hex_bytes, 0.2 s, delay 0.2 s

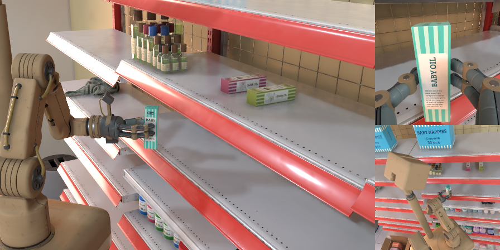R -88 401 1038, 100 -4 -5, -5 0 -100, 26, tips 0 -22 122, 10 18 123, -10 18 123. Camera 1666, 1 36 93, 100 -2 0

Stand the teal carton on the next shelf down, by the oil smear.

7E977E86181C8057FCE4D800800800800800800800800800
